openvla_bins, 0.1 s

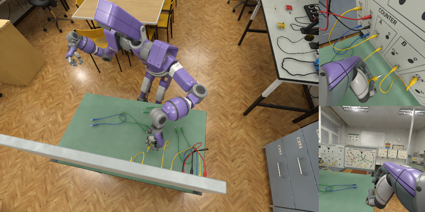R -588 -294 1097, 41 83 37, -37 53 -76, 10, tips 18 29 107, 17 65 108, 6 44 74, -10 40 66. L -59 232 855, -65 53 54, -72 -66 -22, 0, tips 18 -36 106, 19 -56 109, 6 -45 63, -10 -43 56. Base. Camera 1018, -4 -49 -87

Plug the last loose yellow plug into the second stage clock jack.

128 128 128 128 128 128 27 128 128 128 128 128 128 128 128 128 128 128 128 132 136 123 137 116 113 0 128 128 128 128 128 128 128 128 128 128 128 128 128 128 128
